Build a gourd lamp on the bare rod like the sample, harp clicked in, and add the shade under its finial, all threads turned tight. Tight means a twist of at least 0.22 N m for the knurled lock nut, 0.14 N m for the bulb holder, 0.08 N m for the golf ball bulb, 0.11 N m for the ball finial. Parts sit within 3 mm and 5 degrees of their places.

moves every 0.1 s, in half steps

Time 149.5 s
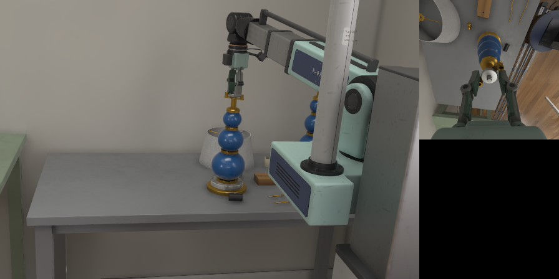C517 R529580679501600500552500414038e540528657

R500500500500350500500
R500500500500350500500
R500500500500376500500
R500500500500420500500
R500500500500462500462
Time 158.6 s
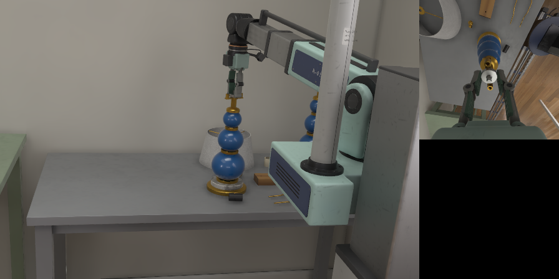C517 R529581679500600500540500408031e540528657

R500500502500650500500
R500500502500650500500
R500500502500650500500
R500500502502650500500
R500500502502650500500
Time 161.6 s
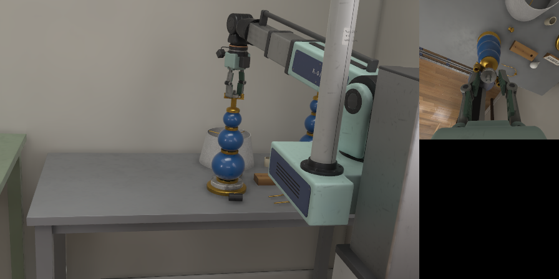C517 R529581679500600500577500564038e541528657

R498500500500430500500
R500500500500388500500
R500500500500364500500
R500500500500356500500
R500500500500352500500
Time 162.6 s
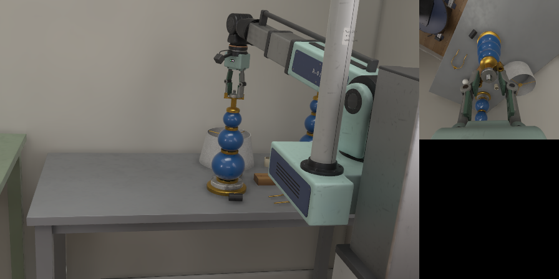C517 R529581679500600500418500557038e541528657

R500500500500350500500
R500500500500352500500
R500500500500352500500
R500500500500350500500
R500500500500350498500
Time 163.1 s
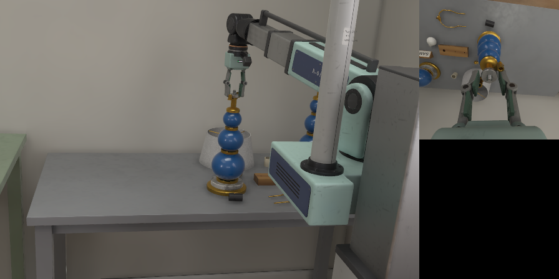C517 R529581679500600500410500457038e541528657

R500500500500350498500
R500500500500350500500
R500500500500350500500
R500500500500350500500
R500500500500352500500
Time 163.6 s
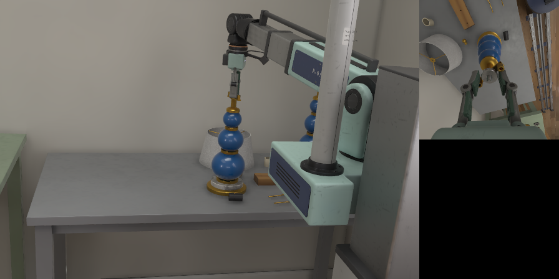C517 R529581679500600500492500400038e541528657

R500500500500352500500
R500500500500350500500
R500500500500350500500
R500500500500350500500
R500500500500350500500
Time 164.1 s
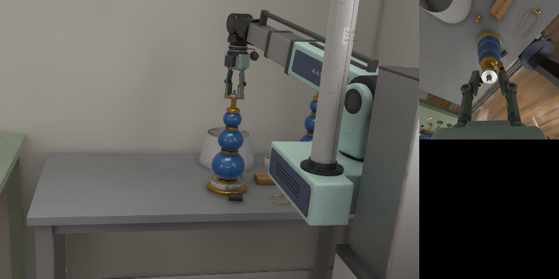C517 R529581679500600500582500443038e541528657

R500500500500376500500
R500500500500420500500
R500500500500462500462
hold
hold
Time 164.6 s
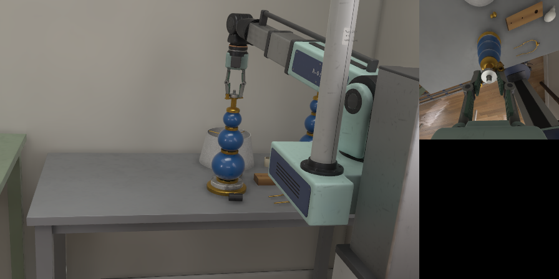C517 R529581679500600500599500485031e541528657

hold
hold
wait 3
R500500500500546500500
R500500500500594500500
R500500500500630500500
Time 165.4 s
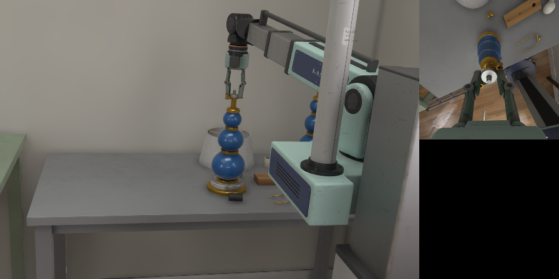C517 R529581679500600500594500466031e541528657

R500500500500644500500
R500500500500648500500
R500500500500648500500
R500500500500648500500
R500500502500650500500
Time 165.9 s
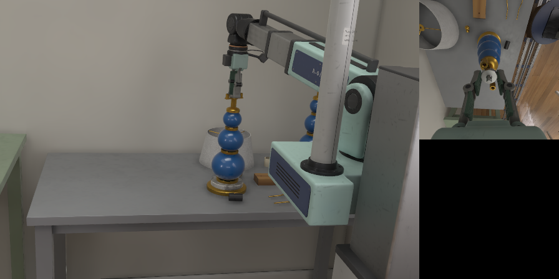C517 R529581679500600500520500402031e541528657

R500500502500650500500
R500500502500650500500
R500500502500650500500
R500500502500650500500
R500500502500650500500
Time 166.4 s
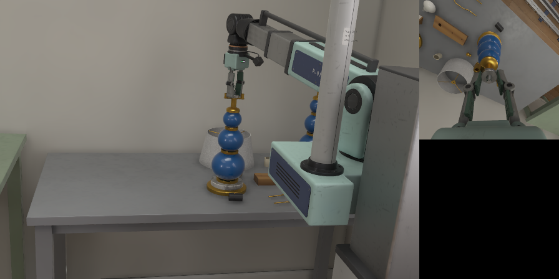C517 R529581679500600500425500433031e541528657

R500500502500650500500
R500500502500650500500
R500500502500650500500
R500500502500650500500
R500500502500650500500
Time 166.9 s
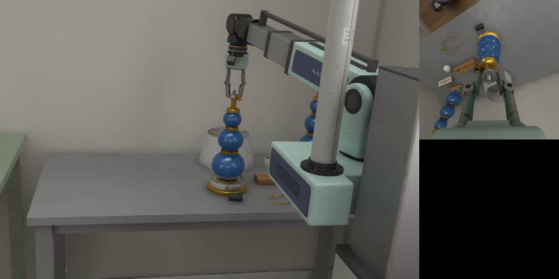C517 R529581679500600500405500531031e540528657

R500500502500650500500
R502500502500650500500
R502500502500650500500
R502500502500650498500
R502500502500650498500
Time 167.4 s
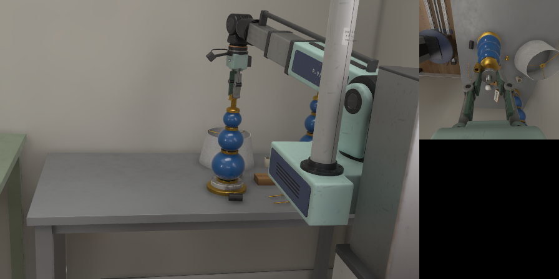C517 R529581679500600500480500598031e541528657

R502500502500650498500
R502500502500650500500
R502500502502642500500
R502500500502604500500
hold
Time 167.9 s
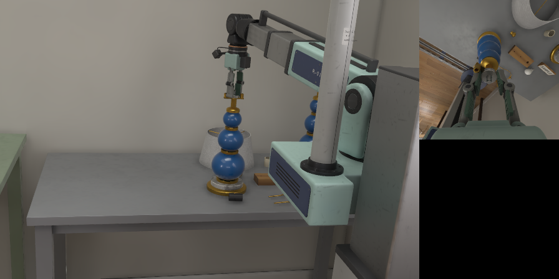C517 R529581679500600500570500571031e541528657

hold
hold
R502500500500502498500
hold
hold
R502500500500500498510
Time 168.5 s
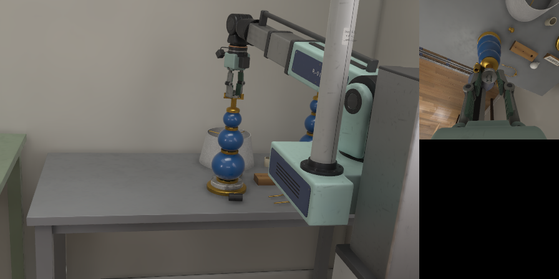C517 R529581679500600500577500564031e541528657

R502500500500500498507
hold
R500500500500500500500
R498500500500474500500
R498500500500430500500
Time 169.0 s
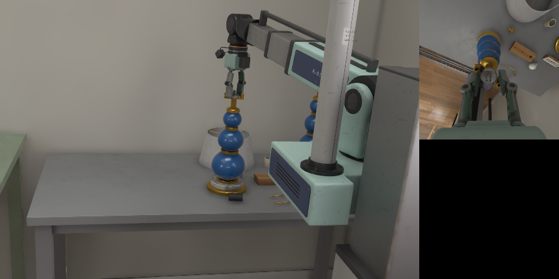C517 R529581679500600500573500569038e541528657

R500500500500390500500
R500500500500364500500
R500500500500356500500
R500500500500352500500
R500500500500350500500
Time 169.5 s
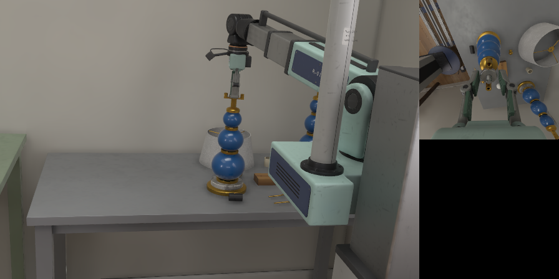C517 R529581679500600500488500599038e540528657

R500500500498350500500
R500500500498350500500
R500500500500350500500
R500500500500350500500
R500500500500350500500
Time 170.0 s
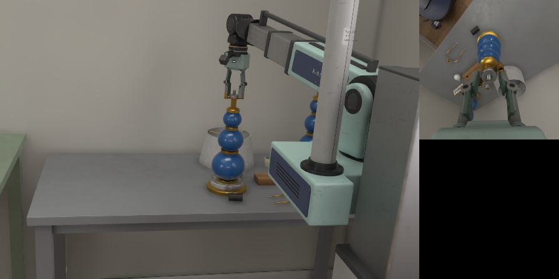C517 R529581679500600500408500538038e541528657

R500500500500352500500
R500500500500352500500
R500500500500350500500
R500500500500350500500
R500500500500350498500
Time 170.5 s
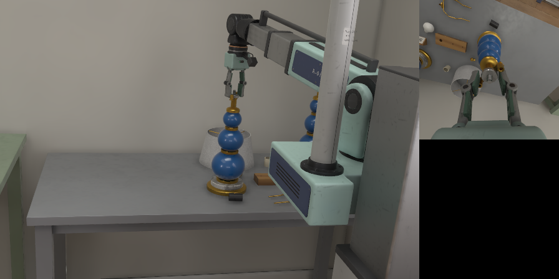C517 R529581679500600500420500439038e541528657

R500500500500350498500
R500500500500350500500
R500500500500350500500
R500500500500352500500
R500500500500352500500
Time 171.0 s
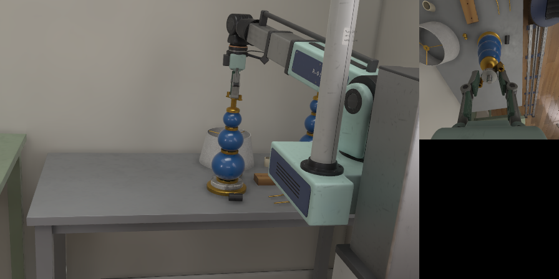C517 R529581679500600500513500401038e541528657

R500500500500350500500
R500500500500350500500
R500500500500350500500
R500500500500350500500
R500500500500376500500
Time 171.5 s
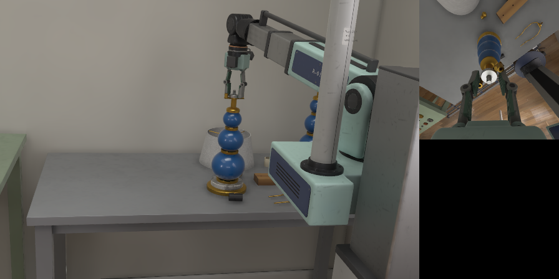C517 R529581679500600500592500461038e541528657

R500500500500420500500
R500500500500462500462
hold
hold
hold
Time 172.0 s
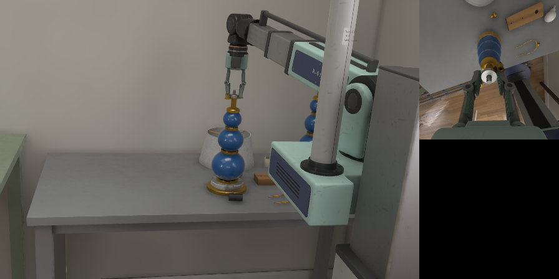C517 R529581679500600500599500485031e541528657

hold
hold
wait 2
R500500500500546498500
R500500500500592498500
R500500500500628500500
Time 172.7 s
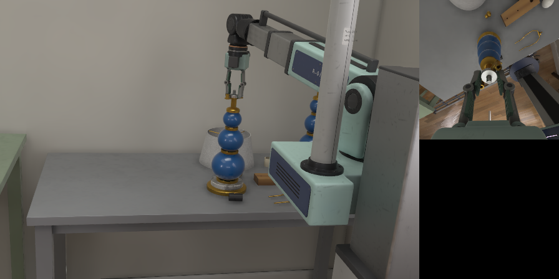C517 R529581679500600500591500457031e541528657

R500500500500642500500
R500500500500646500500
R500500500500648500500
R500500500500648500500
R500500502500650500500
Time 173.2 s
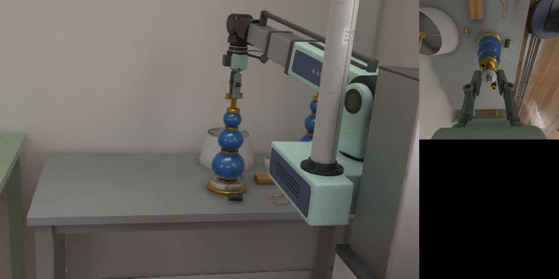C517 R529581679500600500511500401031e541529657

R500500502500650500500
R500500502500648500500
R500500502500648500500
R500500502500648500500
R500500502500650500500
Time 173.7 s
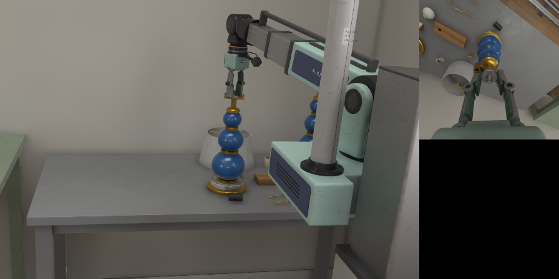C517 R529581679500600500420500440031e541529657

R500500502500650500500
R500500502500648500500
R500500502500648500500
R500500502500648500500
R500500502502650500500
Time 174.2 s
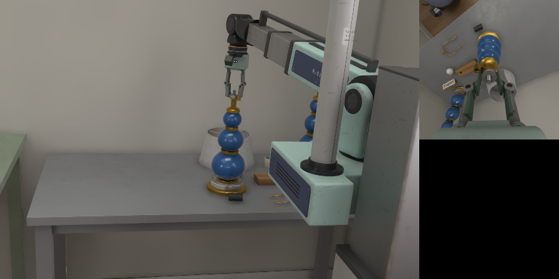C517 R529582679500600500408500539031e540529657

R500500502502650500500
R502500502502648500500
R502500502500648500500
R502500502500644500500
R502500502500622500500
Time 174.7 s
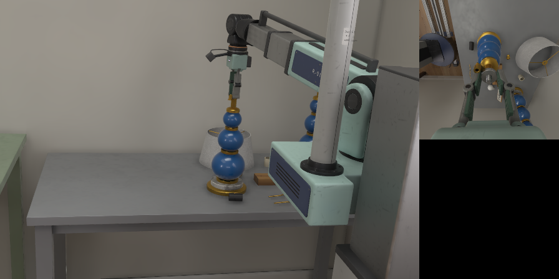C517 R529582679500600500485500599031e540529657

R502500502500598500500
R502500502500578500500
R502500502502570500500
R502500502502566498500
R502500500502566498500
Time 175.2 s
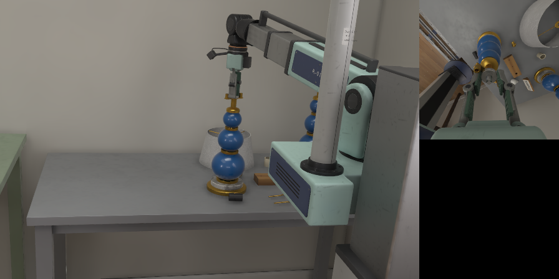C517 R529582679500600500536500593031e540529657

R502500500500566500500
R502500500500566500500
R502500500500566500500
R502500500500562500500
R502500500500546500500
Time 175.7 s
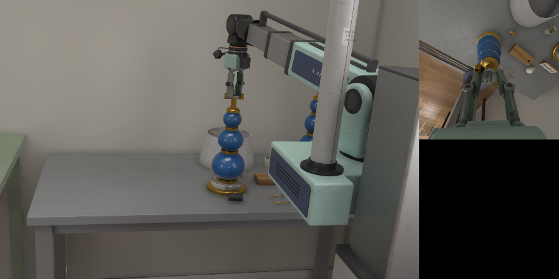C517 R529582679500600500571500570031e541529657

hold
hold
hold
hold
hold
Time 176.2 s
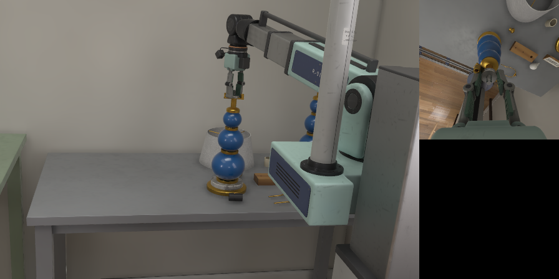C517 R529582679500600500576500565031e541529657

R500500500500504498510
R500500500500504498507
hold
hold
hold
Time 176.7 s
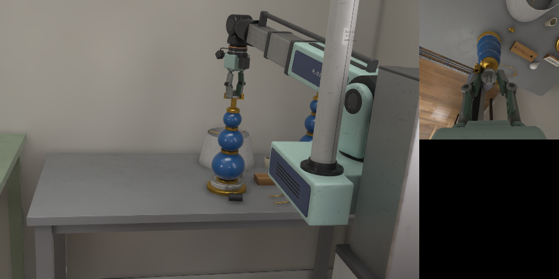C517 R529582679500600500577500564036e540529657

hold
R502488500500502500500
R502470500
R512454494502496504500
R528438485504486510500
R557456463508470520500
